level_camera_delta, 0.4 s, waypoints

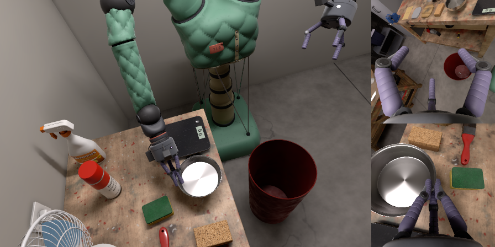R -161 773 314, 30 64 -71, -61 -44 -65, 7. L 325 549 601, -44 51 -74, -82 10 56, 102. Camera 1728, -14 81 57, 98 17 0

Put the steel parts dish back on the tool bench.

R480540497500507500493 L500500500
